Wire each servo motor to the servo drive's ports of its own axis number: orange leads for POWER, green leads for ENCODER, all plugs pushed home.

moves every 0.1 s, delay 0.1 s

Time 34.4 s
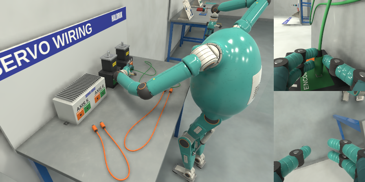C535 R653627628499600500433499425027t500478645i512521647m488521647e713549587 L490666559533528590488596474008t500513644i512490646m488487646e511636446

hold
hold
L495500502
L498500500
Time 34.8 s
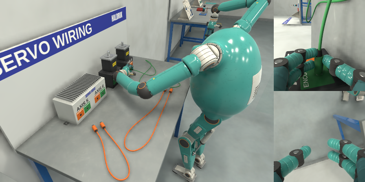C535 R653627628499600500433499425027t500478645i512521647m488521647e713549587 L489666560533528590488596474008t500513644i512490646m488487646e511636447

L500500499
L502500499
L502500499
hold
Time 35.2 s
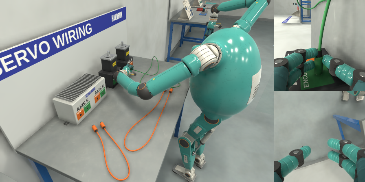C535 R653627628499600500433499425027t500478645i512521647m488521647e713549587 L489666560532528591488596474008t500513644i512490646m488486646e511636445

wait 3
L501500500t500483492i500514494m500515494
Lt500491496i500506497m500508497
Lt500503500i500495500m500498500
L500500500t500508502i500490501m500493501
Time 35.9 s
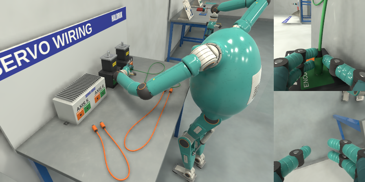C535 R653627628499600500433499425027t500478645i512521647m488521647e713549587 L489666559532528591488596474008t500513644i512490646m488486646e511636445

Lt500509502i500490501m500493501
L500499499m500494501
L499497494t500503500i500497500m500498500
L499495489499500500500
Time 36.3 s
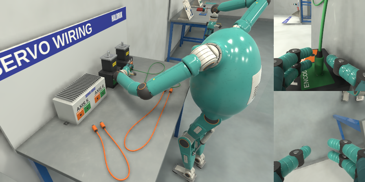C535 R653627628499600500433499425027t500478645i512521647m488521647e713549587 L489666559532528591488596474024t500521646i512480647m488480647e511636445

L503489483498500501500
L508483479495500502500e495479472
L518477478492500503500e492465467
L528473480488500503500
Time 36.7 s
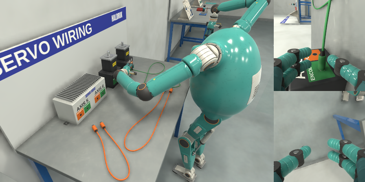C535 R653627628499600500433499425027t500478645i512521647m488521647e713549587 L490661552531532589487595471026t500522645i512479647m488480647e510631437

L532473483484498504500
L532476487482495505500
L526483493481493504500
L520491498482491503500
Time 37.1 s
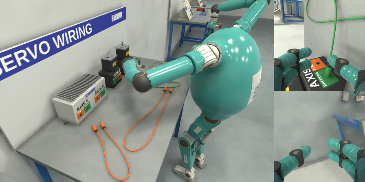C535 R653627628499600500433499425027t500478645i512521647m488521647e713549587 L503650544524553581482585450026t500522645i512479647m488480647e505606425

L516495501482489503500
L515496504478486502500
L514498507475483501500
L515499508474480500500
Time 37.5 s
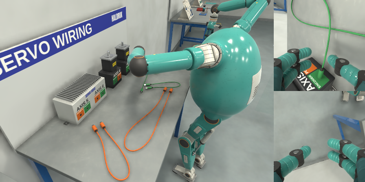C535 R653627628499600500433500425027t500478645i512521647m488521647e713549587 L510648544508576565488565425026t500522645i512479647m488480647e501591432

L518499509473477498500
L521499510476473496500
L524499510481469495500
L526500510486466495500
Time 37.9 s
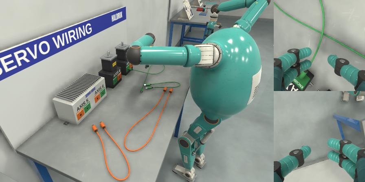C535 R653627628499600500433500425027t500478645i512521647m488521647e713549587 L517648547493595532518533407026t500522645i512479647m488480647e498588457

L527500510490464495500
L527500511493462494500
L527500511494462493500
L527500511494463493500e509501533
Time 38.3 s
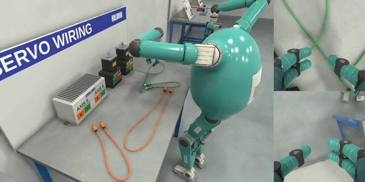C535 R653627628499600500433500425027t500478645i512521647m488521647e713549587 L528648550489599511566515427026t500522645i512479647m488480647e501589478

L526500510495464492500e509501527
L522500508497468493500
L517500507499474495500
L512501504499483496500
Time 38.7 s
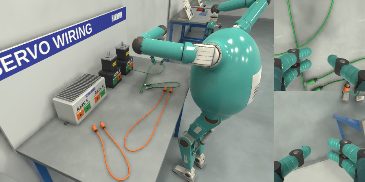C535 R653627628499600500433499425027t500478645i512521647m488521647e713549587 L539647554496600499595503470026t500522645i512479647m488480647e505590490

L505500502
hold
hold
L500500500
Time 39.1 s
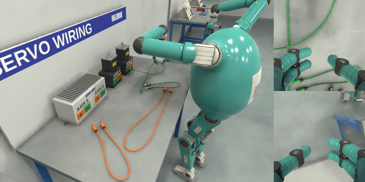C535 R653627628499600500433499425027t500478645i512521647m488521647e713549587 L542648555500600498599500485026t500522645i512479647m488480647e506590492

B500501500
B499505500
B499509500
B498514500
B497519500
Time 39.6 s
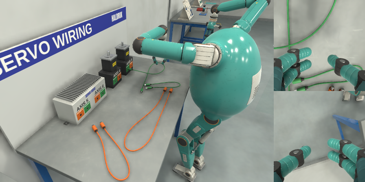C535 R652627626499600500433499425027t500478645i512521647m488521647e712549585 L542648554500600498599500484026t500522645i512479647m488480647e504591490

B496523500
B496527500
B496530500
B496532500
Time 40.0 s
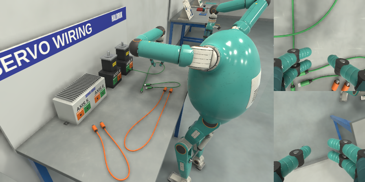C535 R646627618499600500433499425027t500478645i512521647m488521647e706549577 L536648546500600498599500484026t500522645i512479647m488480647e499590482

B495534500
B494536500
B494537500
B495537500
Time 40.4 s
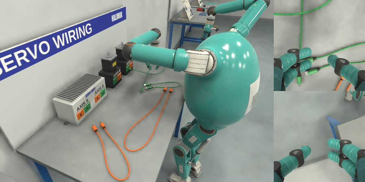C535 R638627606499600500433499425027t500478645i512521647m488521647e698549564 L528648533500600498599500484026t500522645i512479647m488480647e491591469

B495536500
B495535500
B495533501
B495530501
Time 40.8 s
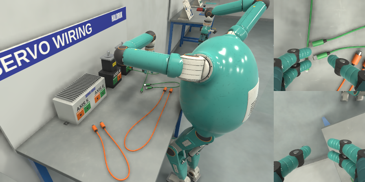C535 R629627592499600500433499425027t500478645i512521647m488521647e689549551 L518648520500600498599500484026t500522645i512479647m488480647e482591456

B496528500
B497525500
B497520500
B497516500
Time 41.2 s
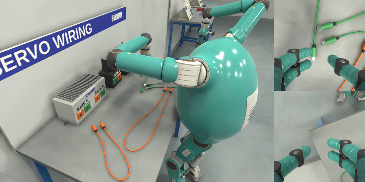C535 R622627581499600500433500425027t500478645i512521647m488521647e682549541 L511648509500600498599500484026t500522645i512479647m488480647e475590445

B498512500
B499507500
hold
hold
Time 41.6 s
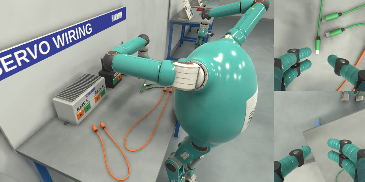C535 R619627576499600500433500425027t500478645i512521647m488521647e679549536 L508648504500600498599500484026t500522645i512479647m488480647e472590440

hold
hold
hold
hold
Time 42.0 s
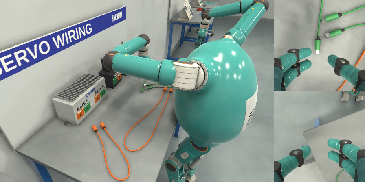C535 R619627577499600500433499425027t500478645i512521647m488521647e679549536 L509648504500600498599500484026t500522645i512479647m488480647e472591441

hold
L500506500
L499514500500500501500
L499525500499500501500
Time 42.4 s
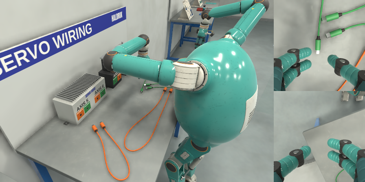C535 R619627577499600500433499425027t500478645i512521647m488521647e679549536 L508648504500600498599500484026t500522645i512479647m488480647e472591440

L498533501499500502500
L498535501499501502500
L499532500
L499525500500500501500
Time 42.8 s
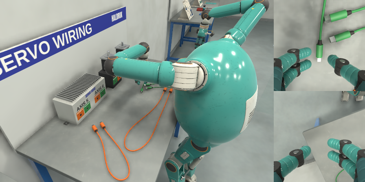C535 R619627577499600500433499425027t500478645i512521647m488521647e679549536 L508661504497600496599502484026t500522645i512479647m488480647e473598442

L499518500t500496500i500504500m500504500
L500512500t500495500i500505500m500505500
L500508500i500505500m500505500
L500504500t500495500i500505500m500505500
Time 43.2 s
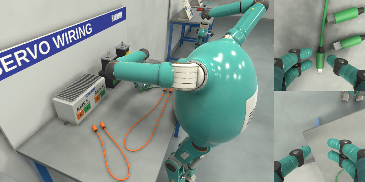C535 R619627577499600500433499425027t500478645i512521647m488521647e679549536 L508670504497600496599503484021t500519645i512482647m488482647e473603442

L500502500t500497499i500502499m500503499
Lt500492497i500506498m500506498
Lt500498499i500502499m500502499
L502500499t500496499i500503499m500503499
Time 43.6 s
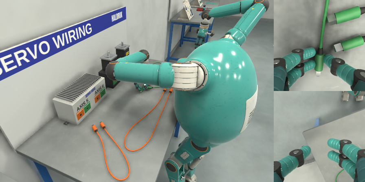C535 R619627577499600500433499425027t500478645i512521647m488521647e679549536 L508671504496600496599503484011t500514644i512486646m488487646e473603442

L505500498t500498500m500503499
L509500497
L512501496i500502500
L511501496m500502500
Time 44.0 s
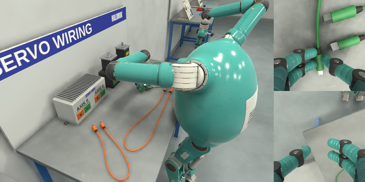C535 R619627577499600500433499425027t500478645i512521647m488521647e679549536 L510671504496600497599503484006t500512644i512488645m488489645e474604442

L509500497m500501500
Li500501500
L501498500t500501500i500499500m500499500
L500494500t500502500i500497500m500497500
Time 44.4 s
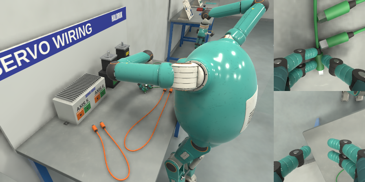C535 R619627577499600500433499425027t500478645i512521647m488521647e679549536 L513671502496600497599503484006t500512644i512489645m488489646e474604443

L500490500t500504500i500495500m500496500
L500488500t500508501i500492501m500492501e499490501
L500489500t500508501i500493501m500493501
L500494500m500494501
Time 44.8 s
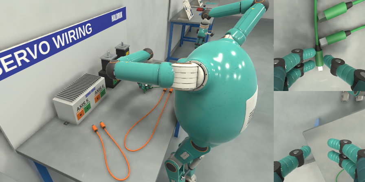C535 R619627577499600500433499425027t500478645i512521647m488521647e679549536 L513667502496600497599503484014t500516644i512485646m488485646e474602443

Lt500504500i500497500
Lt500502500i500498500m500498500
hold
L500500501499500499500m500499500
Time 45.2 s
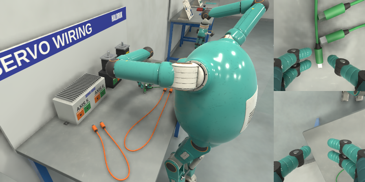C535 R619627577499600500433499425027t500478645i512521647m488521647e679549536 L513666502496600497599503484026t500522645i512479646m488479647e474601443

L499500501499499495500
L497500501499497489500
L494500500498495481500
L492501500498493474500
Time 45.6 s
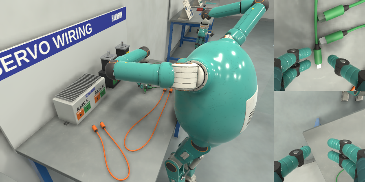C535 R619627577499600500433499425027t500478645i512521647m488521647e679549536 L513666503509599494599491487026t500522645i512479646m488479646e473602441

L492502501499493472500
L492504501499494475500
L495506501499496483500
L498509500500497492500t500497500i500503500m500504500
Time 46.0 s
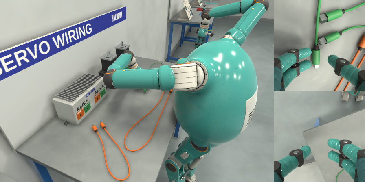C535 R619627577499600500433499425027t500478645i512521647m488521647e679549536 L510667503546589494589454497026t500522645i512479646m488479646e471610433

L500509500500499497500t500491500i500509500m500505500
L500508500t500496500i500504500
L500505500t500496500i500504500m500505500
L500503500t500497500i500504500m500505500
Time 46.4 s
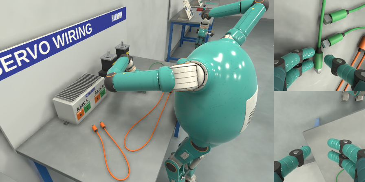C535 R619627577499600500433499425027t500478645i512521647m488521647e679549536 L511670503550586494586450499016t500517645i512484646m488483646e472614432

Lt500499500i500501500m500501500
L500501500t500493497i500506498m500505498
L500501500t500499500i500501500m500502500
L500501500500500501500t500494498i500505498m500506498
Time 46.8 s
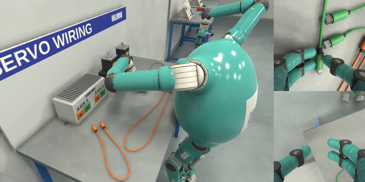C535 R619627577499600500433499425027t500478645i512521647m488521647e679549536 L511671503550586494587450499008t500512644i512488646m488487646e472614432

L502500500500500508500t500491496i500507497m500508497
L504499500500500515500t500501500i500500501m500500501
L505499500500500518500t500500501i500500501m500500501
L506499500500500518500m500499501
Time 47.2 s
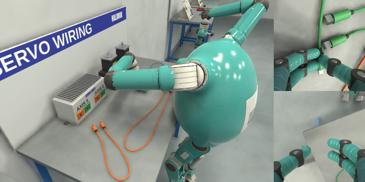C535 R619627577499600500433499425027t500478645i512521647m488521647e679549536 L511671503536593495593464498000t500508642i512491645m488491645e472612433

L506499500500500518500t500504503i500497501m500497501
L506500499500500518500
L506501499500500518500t500505502
L505502500500501516500t500506501i500496500m500497500e506488518
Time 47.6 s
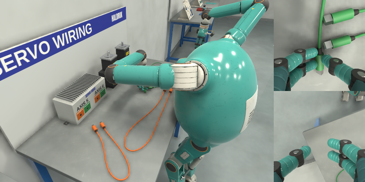C535 R619627577499600500433499425027t500478645i512521647m488521647e679549536 L513671503510599496600490498007t500513645i512489646m488488646e473606438

L503504500500501510500t500504500i500497500m500497500
L501507500t500501500
L499508500
L499507500t500499500
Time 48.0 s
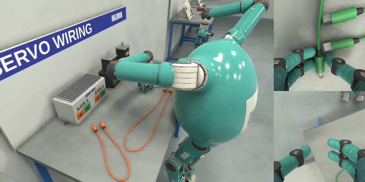C535 R619627577499600500433499425027t500478645i512521647m488521647e679549536 L514672503497600496600503497014t500516646i512486646m488485647e474604443

hold
L498507500t500496500i500503500m500504500
L498507500499499501500i500504500m500501500
L498506500t500501501
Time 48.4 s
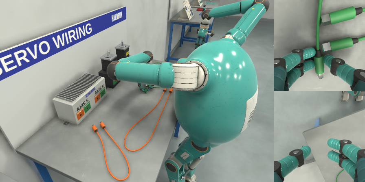C535 R619627577499600500433499425027t500478645i512521647m488521647e679549536 L514673503498600497600502497012t500515645i512486646m488486647e474604443

Lt500497499i500502499m500504499
L498505499t500489495i500508497m500511496
Lt500481491i500514494m500516493
L498504499t500479490i500515494m500516493
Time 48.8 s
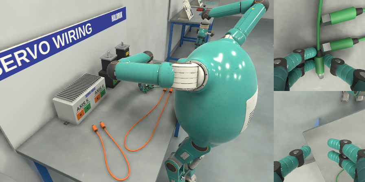C535 R619627577499600500433499425027t500478645i512521647m488521647e679549536 L514673503497600496600502497010t500514644i512488646m488487646e475604443

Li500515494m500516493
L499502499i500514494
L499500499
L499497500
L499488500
